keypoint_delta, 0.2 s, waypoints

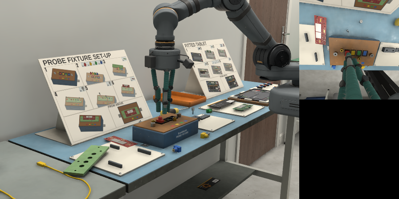R 50 324 1258, 0 100 0, -16 0 99, 20. Base. Camera 429, 0 23 97, 100 -1 0

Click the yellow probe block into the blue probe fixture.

R581491508526500493476501506 B500500500
